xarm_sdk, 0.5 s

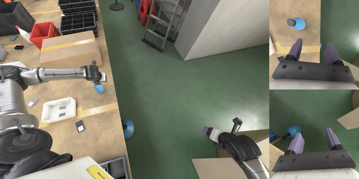R 474 -290 299, 37 4 -93, 11 -99 0, 64. L 411 457 263, 27 21 -94, 60 -80 -1, 64. Base. Camera 213 35 883, 38 25 -89, 55 -83 0
right.set_servo_cartesian([474.1, -289.9, 298.9, -179.9, -21.7, 6.5])
right.set_gripper_position(576)
left.set_servo_cartesian([410.9, 457.4, 262.7, -179.3, -20.1, 36.5])
left.set_gripper_position(576)
base.move(0.0, 0.0, 0.0)

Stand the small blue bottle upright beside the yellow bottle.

right.set_servo_cartesian([473.9, -290.0, 298.9, -180.0, -21.7, 6.5])
left.set_servo_cartesian([387.7, 540.9, 241.7, -180.1, -23.4, 56.3])
base.move(0.0, -0.1, 0.0)
